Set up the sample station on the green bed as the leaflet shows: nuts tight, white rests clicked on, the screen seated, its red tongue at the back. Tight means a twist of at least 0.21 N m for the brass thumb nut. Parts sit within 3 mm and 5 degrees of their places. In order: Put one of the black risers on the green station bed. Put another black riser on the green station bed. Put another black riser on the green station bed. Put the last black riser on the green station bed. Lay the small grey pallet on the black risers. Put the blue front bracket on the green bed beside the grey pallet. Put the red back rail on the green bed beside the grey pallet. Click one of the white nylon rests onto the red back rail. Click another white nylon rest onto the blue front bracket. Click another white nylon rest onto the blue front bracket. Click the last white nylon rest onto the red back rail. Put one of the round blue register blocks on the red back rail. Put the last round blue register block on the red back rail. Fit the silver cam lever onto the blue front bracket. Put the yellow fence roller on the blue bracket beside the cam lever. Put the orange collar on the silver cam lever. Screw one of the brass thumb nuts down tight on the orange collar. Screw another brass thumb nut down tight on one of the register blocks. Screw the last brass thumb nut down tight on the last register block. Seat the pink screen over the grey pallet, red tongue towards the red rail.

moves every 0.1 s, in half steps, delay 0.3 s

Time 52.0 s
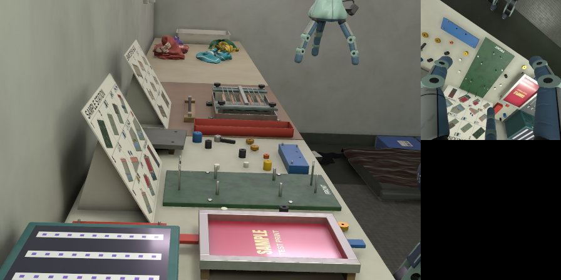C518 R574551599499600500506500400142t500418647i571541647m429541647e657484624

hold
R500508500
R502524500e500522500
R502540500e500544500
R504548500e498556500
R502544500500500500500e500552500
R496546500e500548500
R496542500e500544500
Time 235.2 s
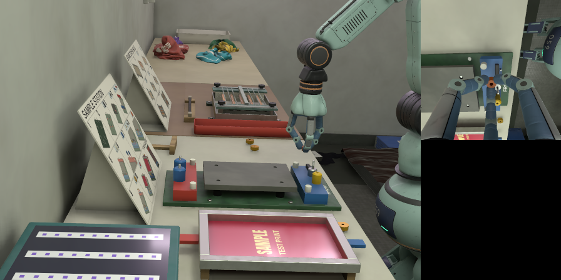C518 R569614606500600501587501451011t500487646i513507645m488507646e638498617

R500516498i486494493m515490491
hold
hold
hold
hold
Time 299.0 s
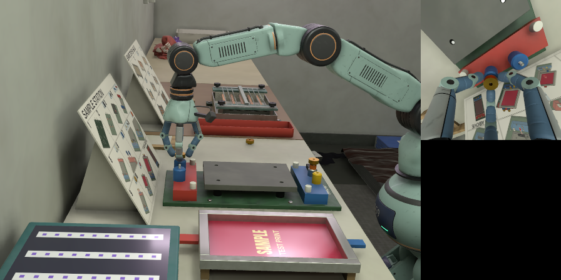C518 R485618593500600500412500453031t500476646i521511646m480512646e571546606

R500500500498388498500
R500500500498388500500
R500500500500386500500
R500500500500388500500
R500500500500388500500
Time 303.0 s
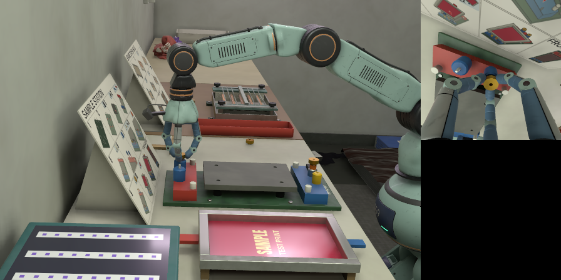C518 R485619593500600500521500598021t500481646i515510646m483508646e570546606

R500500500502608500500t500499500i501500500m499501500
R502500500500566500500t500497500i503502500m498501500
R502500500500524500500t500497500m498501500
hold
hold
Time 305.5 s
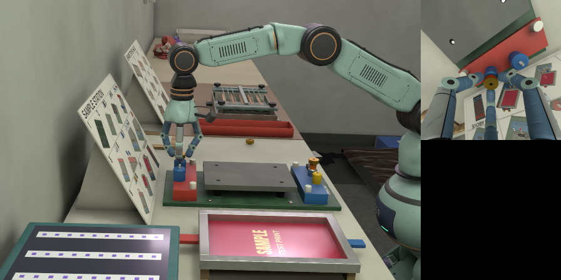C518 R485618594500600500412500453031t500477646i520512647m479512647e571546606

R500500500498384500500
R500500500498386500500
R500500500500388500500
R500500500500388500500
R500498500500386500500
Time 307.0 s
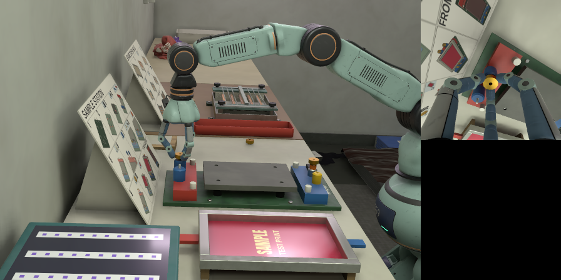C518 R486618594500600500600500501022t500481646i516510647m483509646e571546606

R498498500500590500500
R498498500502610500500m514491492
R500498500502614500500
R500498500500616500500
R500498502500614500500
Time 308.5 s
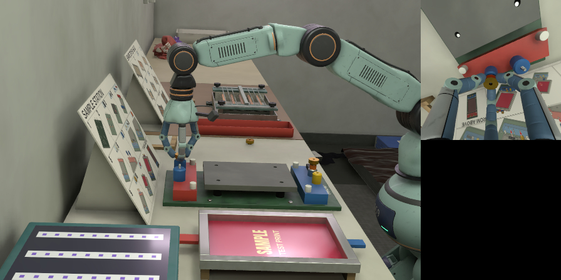C518 R485618593500600501415500447021t500481646i516509646m485510646e571546606

R502500500502614500500
R500498500502616500500
R500498500502614500500
R500500500500614502500
R500500500500612502500
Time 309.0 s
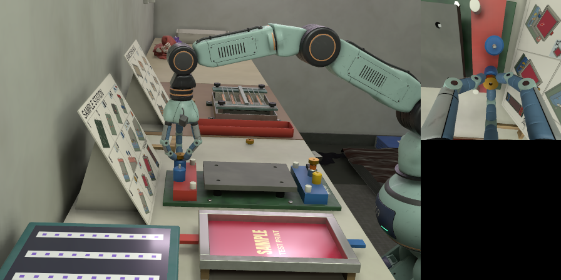C518 R485619594500600500408500540021t500481646i516509646m484510646e570546606

R500498500502612500500
R500498500502614500500
R500500500500614500500
R500500500500616500500t500513494i486489491m513489492
R500498500502616500500t500510496i489491494m510492495
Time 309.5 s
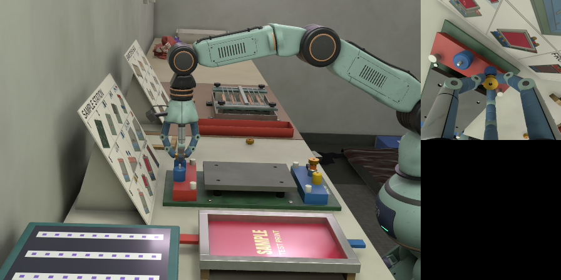C518 R485619594500600500500500600021t500481646i516509646m484510646e570546606

R500498500502614500500t500503498i496497498m503497498
R500500500502604500500t500499500i501501500m499501500
R500500500502564500500t500497500i503502500m497502500
R500500500500524500500t500497500
hold
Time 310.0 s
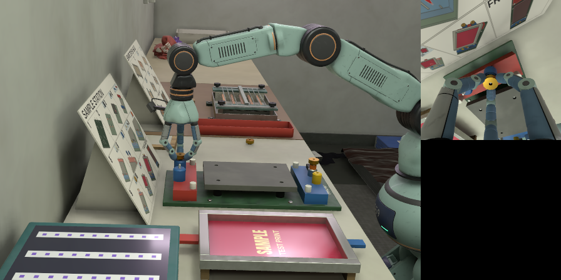C518 R485619594500600500583500556022t500481646i516509646m484510646e571546606

R500500500m499500500
R500500500500492500500t500499500i501501500m499500500
R500500500500452500500t500499500i501501500m499500500
R500500500500410500500m499500500
R500500500500392500500i501500500m499500500
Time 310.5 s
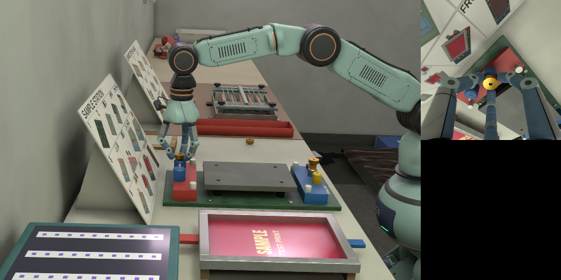C518 R485618594500600500595500530029t500477646i519511646m481512646e571546606

R500500500498388500500i501500500
R500500500498384500500
R500500500500388500500
R500500500500386500500
R500500500498388500500
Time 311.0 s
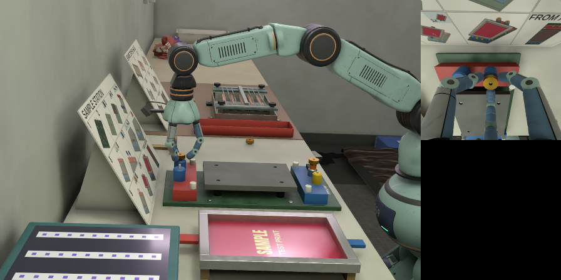C518 R485619594500600500538500592031t500476646i520512646m480512646e571546606

R500500500498386500500
R500500500500386500500
R500500500500386500500
R500500500500386498500
R500500500500386498500
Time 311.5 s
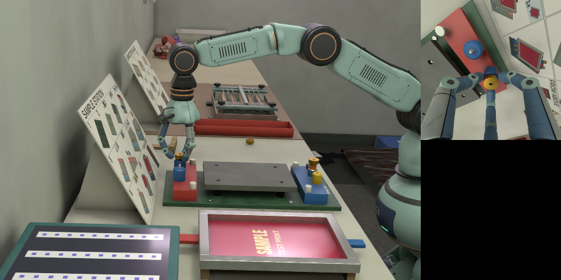C518 R485619594500600500438500578031t500476646i521512646m480512646e571546606

R500500500498384500500
R500500500498386500500
R500500500500386500500
R500500500500388500500
R500500500500386500500
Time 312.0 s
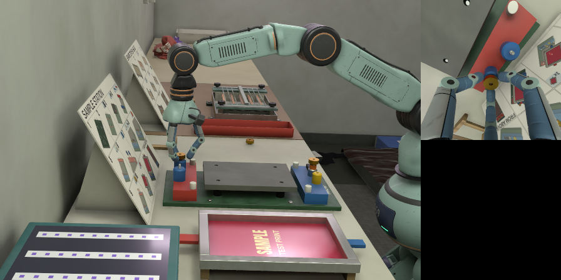C518 R485619594500600500402500482031t500476646i521512646m480512646e571546606

R500500500500388500500
R500500500500386500500
R500500500500386498500
R500500500500386498500
R500500500500386500500
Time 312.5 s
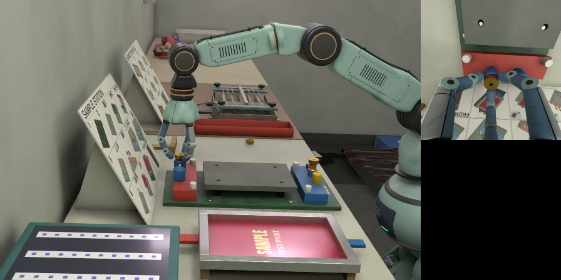C518 R485619594500600500467500406031t500476646i521512646m480512646e571546606

R500500500498386500500
R500500498498386500500
R500500500500386500500t500505500i496498500m504498500
R500500500500386500500
R500500500500396500500i496498500m504498500
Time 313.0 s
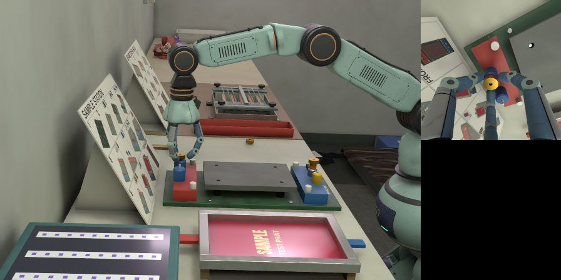C518 R485619594500600500567500426031t500476646i521512646m480512646e571546606

R500500500500434500500t500500501i496498500m504498500
Rt500503499i497498499m503498499
R500500500500496500500t500508497i492495496m510495496
R500500500t500513494i486492492m515492492
Rt500514493i485491491m517492490
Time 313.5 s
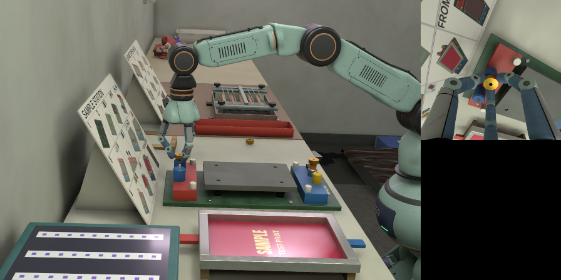C518 R485619594500600501600500499024t500479647i517510647m482510647e571546606

R500500500500508500500
R500498500500546500500m516492491
R500498500500586500500
R500498500500602500500
R502498500500608500500
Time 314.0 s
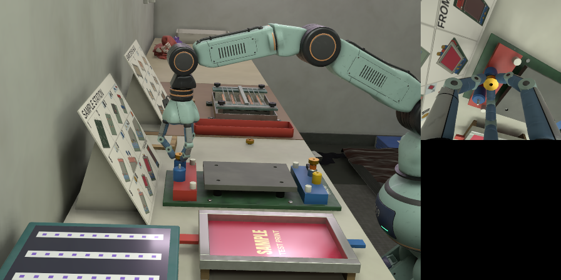C518 R485619594500600501600500498021t500482646i516509646m484509646e571546606

R502498500500608500500i484494492m514489492
R500498500502608500500
R500498500502606500500
R500498500500606502500
R500498500500608502500
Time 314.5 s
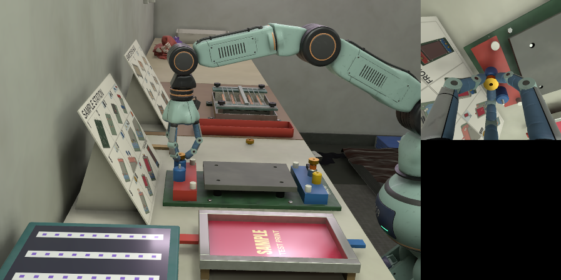C518 R485619594500600500551500414021t500482646i517508646m484510646e571546606

R500498500500608500500
R500498500500608500500
R500498500500608500500
R500498500502606500500
R498498500502606500500t500509496i488496494m511492494
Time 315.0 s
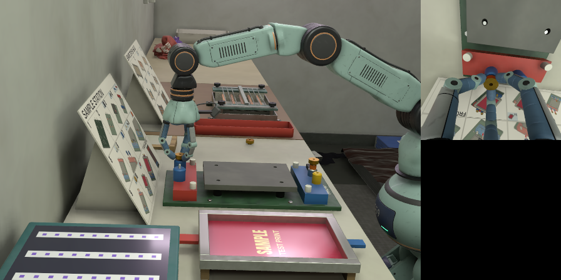C518 R485619594500600500454500411021t500482646i517509646m484510646e571546606

R498498500500608500500t500503499i496499498m504497498
R500498500500602500500t500499500i501501500m499501500
R500500500500562500500t500497500i502502500m497502500
R500500500500522500500i501503500m496501500
R500500500500504500500i501502500
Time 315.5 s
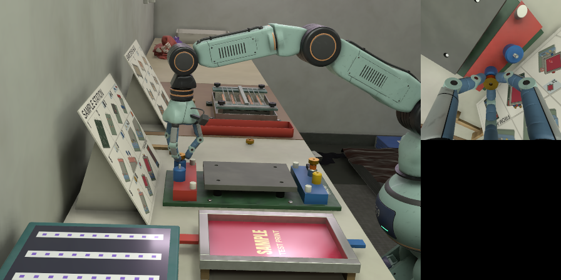C518 R485619594500600500400500490022t500481646i518508646m484510646e571546606

hold
R500502500500494500500t500499500i501501500m499500500
R500502500500460500500t500498500m499500500
R502500500500426500500t500504500i496499500m503497500
R502500500498410500500
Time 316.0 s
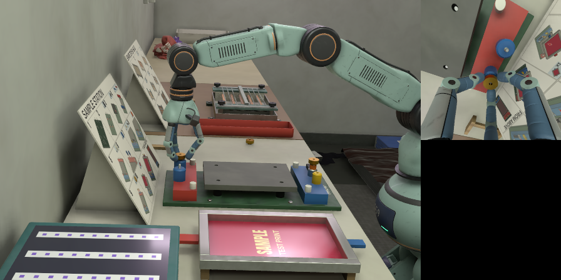C518 R485619593500600500400500508029t500478646i520510646m481512646e571546606

R500500500498412500500
R500500500500444500500t500499500i496498500m500501500
Rt500504498i496497498m506498498
Rt500511495i487491493m515493493
Rt500515493i484490490m519490490
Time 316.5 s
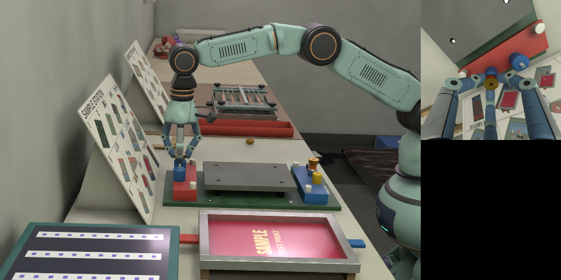C518 R485619594500600500416500445024t500480647i517511647m481509647e571546606

R500500500500504500500t500513494
R500500500500520500500m517491491
R500500500500536500500
R500500500500544500500
R500498500500546500500
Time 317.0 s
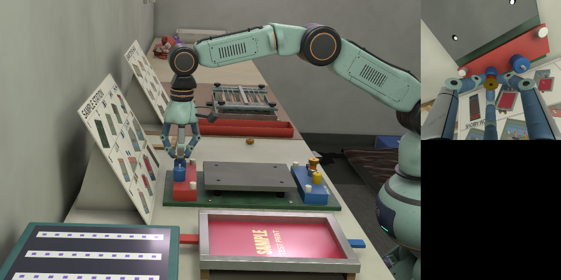C518 R485619593500600500416500445021t500482646i515510646m483509646e571546606

R500498498500546500500i483492491m514490491
R500500498500546500500t500514493i480492489m516488490
R500500498500546500500t500516492i477491487m518487488
R500498498500546500500t500518491i475490486m520486487
R500498498500546500500
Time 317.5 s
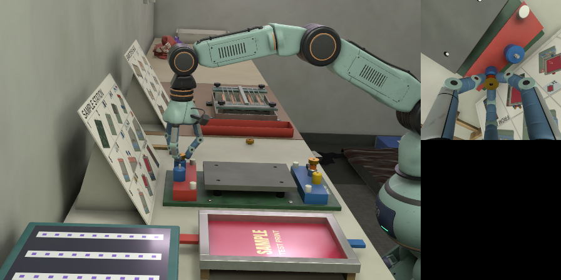C518 R485619594500600500401500483021t500482646i517508646m485510646e571546606

R500498498500546500500m520485487
R500498498500546500500m519485487
R500498498500546502500
R500498498500546502500i474491485
R500498498500546500500
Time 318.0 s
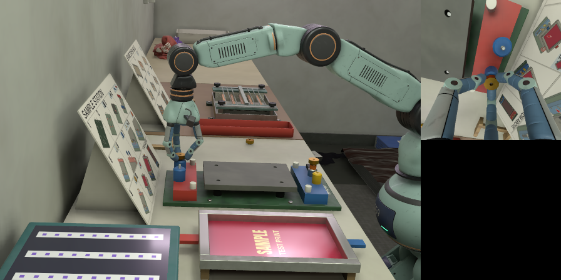C518 R486619594500600500403500525020t500482646i517508646m485510646e571546606

R498498498500536500500t501518491i474493486m517483487
R498498500500522500500t501518491i473494485m517481487
R500498500500516500500
R500498502500516500500t501517491i474497486m517479486
R500498502500516500500
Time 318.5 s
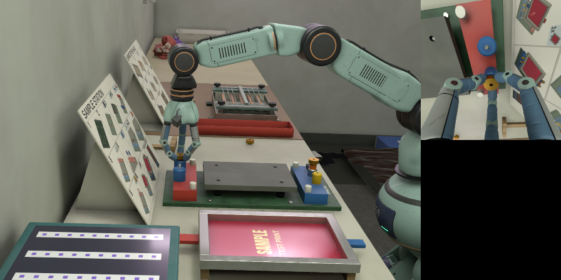C518 R485619593500600500419500559020t500483646i517506645m485512646e571546606

R500498502500518500500t501517491i473499486m517478486
R500498502502530500500t501517491m516477485
R500498502502538500500t501517491i472500486m516476485
R500498502500532500500
R502498502500524500500t501517491i472502486m515475485
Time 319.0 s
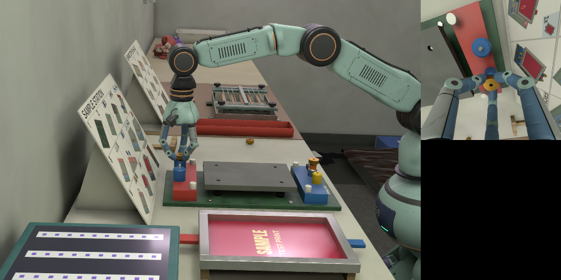C518 R485619593500600500429500571020t500483646i517505645m486513646e571546606

R502498502500520500500
R502498502500518500500t501517491i471504486m515474485
R502498504500516500500t501517491m515473485
R500500500500494500500t501516492
Rt501516492m514473485
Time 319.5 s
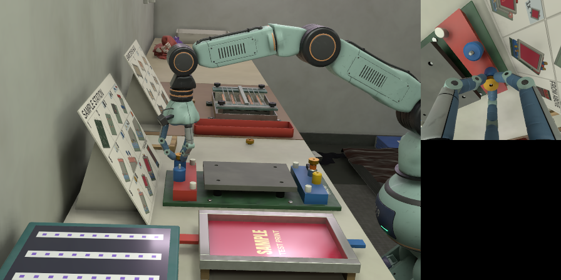C518 R485619593500600500448500585019t500483645i516505645m485513646e571546606

Rt501517491m515473484
R502500502t502517491
Rt502516491
Rt501508496i485500494m511489493
Rt500499500i499500500m501501500
Rt500498500i502501500m499502500
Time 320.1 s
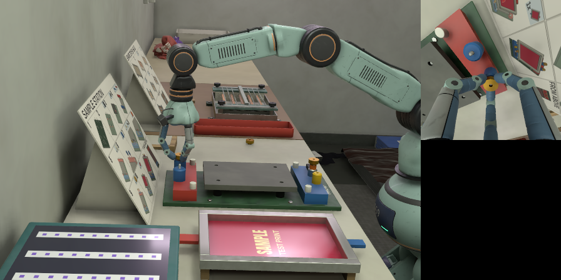C518 R485619593500600500446500584020t500483645i515506645m482510646e570547606

Rt500496500i503503500m496502500
Rt500494500i504505500m495502500
Rt500494500i504507500
Rt500496501i503506501m498501500
Rt500498501i502503501m499500500
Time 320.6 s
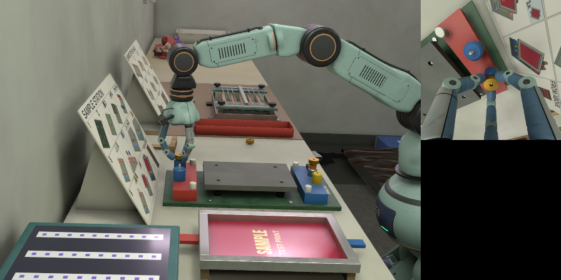C518 R485619593500600500447500585026t500480645i519507646m480512646e571546606

hold
hold
R500476502500498500500t500499500
R505456510500492500500
R525466542500468500500
R544490576500444500500
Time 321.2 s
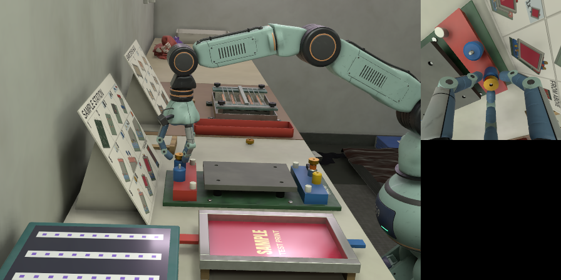C518 R485619593500600500447500585036t500474647i523513647m477513647e571546606

R552500593498432500500i500501500
R554502595500430500500
R552504591500430500500
R552504591500430498500
R552504593500430498500
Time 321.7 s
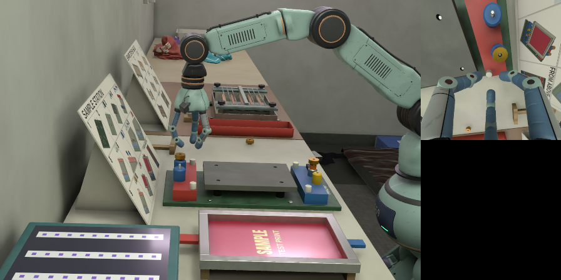C518 R492613604500600500425500566036t500474647i523513647m477513647e578534613

R552506593500430500500
R552506591500430500500
R552506589502430500500
R552508591502430500500
R552510593500430498500
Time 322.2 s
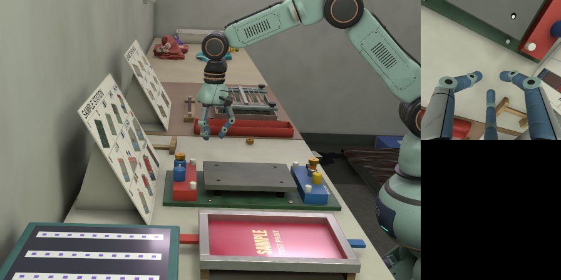C518 R508615632499600499400499499037t500474646i523514647m477513647e589522623

R552510593500430498500
R552512593500428500500
R552514591502428500500
R552516591502430500500
R552520589500432500500
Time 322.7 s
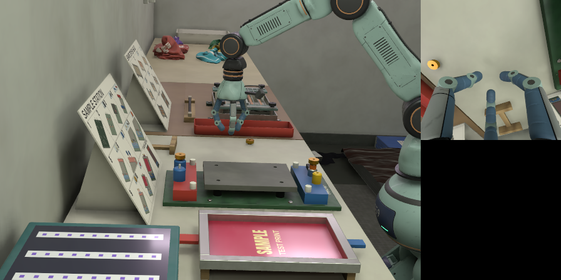C518 R522617657500600499421499438037t500474646i523514647m477513647e596517631

R549524585500434500500
R542530574502442500500
R530534555502456500500
R517532528502476500500
R507526509
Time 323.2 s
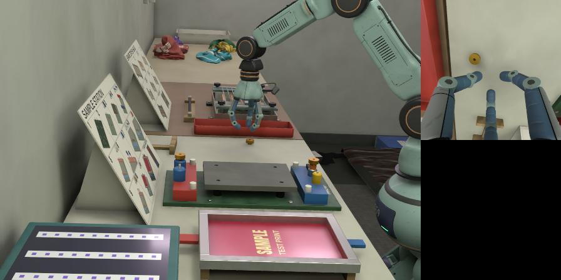C518 R536622681500600499475499403037t500474646i523514647m477513647e599517640

R502514500
R500506500500500500500
hold
hold
hold
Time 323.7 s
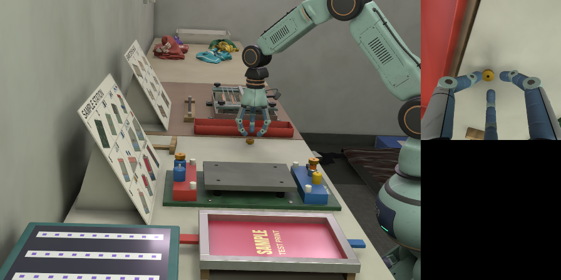C518 R541629689500600500495500400037t500474646i523514647m477513647e598519645

R494512503
R491526507
R492532505
R496526502t500505500i496497500m504498500
R500518500
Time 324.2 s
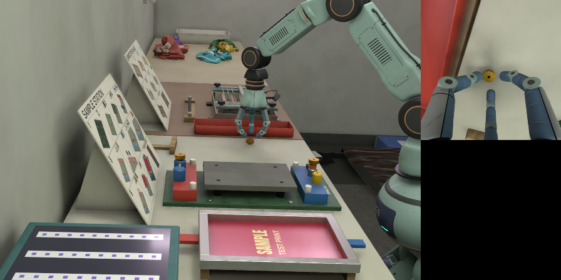C518 R540631690500600500495500400037t500474646i523514647m477513647e597520645

R500510500t500505500i496497500m504497500
R500504500t500505500i495497500m504497500
R500502500t500505500i495497500m504497500
Rt500505500i499500500m504498500
Rt500501500i498499500m501500500
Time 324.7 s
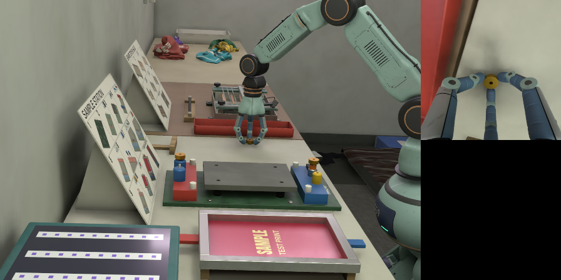C518 R539637690500600500495500400027t500479646i519511647m481511647e595523647

Rt500506497i492495496m507496496
Rt500510495i486491493m512493493
hold
Rm511494495
R500496498500498500500m510494495
R495478490500494500500
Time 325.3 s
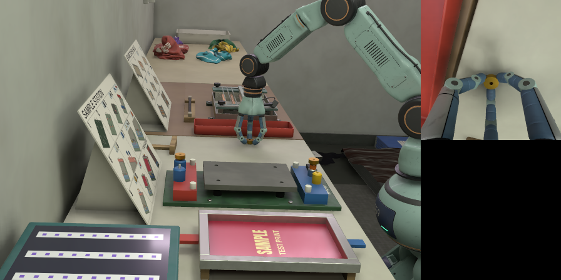C518 R539637690500600500495500400022t500481647i517510647m484509646e594523647

R489458477500490500500
R477452450500480500500
R466458427500470500500
R459466416500466500500
R459472414500464500500
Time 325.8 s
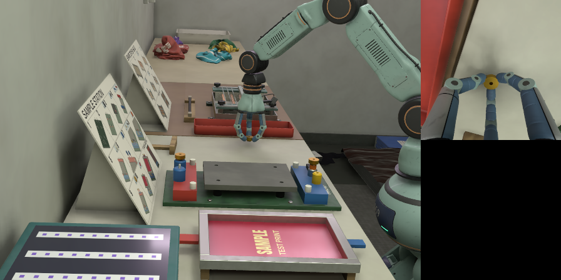C518 R538632688500600500499500400022t500482647i517510647m484509646e596521645

R458476412500464500500i488492494m510493495
R458480412498464500500
R459482414498464500500
R459482414498464500500
R460484412498464500500
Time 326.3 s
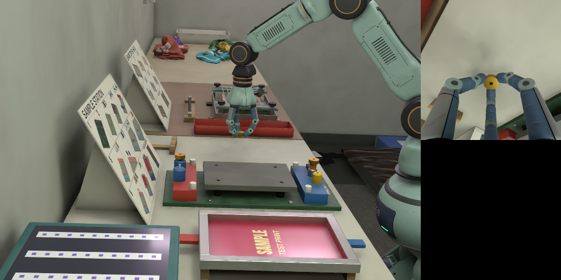C518 R528623666500600501530501405022t500481647i517510647m484509646e596518634

R458486412498464500500
R459486414500464500500
R459486414500464500500
R461488414498466500500
R459488414498464500500i488491493
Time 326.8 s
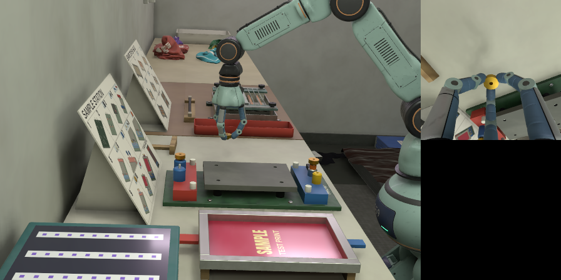C518 R516619642500600500560500420021t500481647i517510647m484509646e593519626

R459490414498464500500
R458490412498464500500
R458490412498464500500i489492494
R459490414500464500500
R459490414500464502500
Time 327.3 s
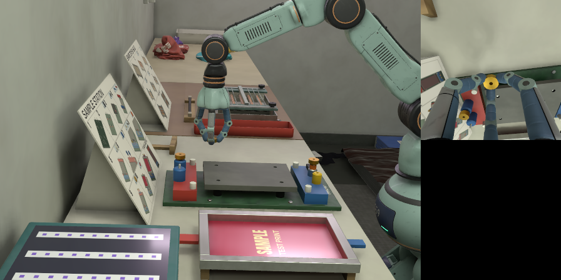C518 R505615619500600500583500445021t500481647i517510647m484509646e587524617

R461492414498466502500i489491494m510494495
R460492412498464500500
R459492416498464500500t500511495i488491494
R464494427498470500500
R472498443500476500500t500512495i486490493m512492494
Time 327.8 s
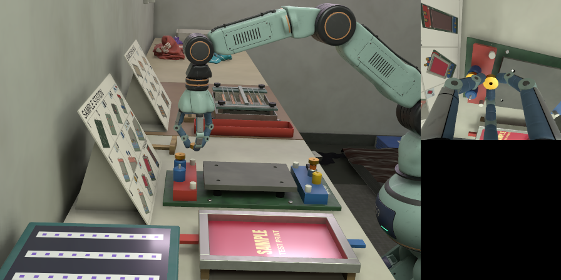C518 R494612595500600501597500475021t500481647i517510647m484509646e578534607

R484510465t500513494i485489491m514491493
R495520488t500514493i484489490m514491492
R500514500498500502500t500512494i486490492m512492494
Rt500510495i489492494m509494495
Rt500510496
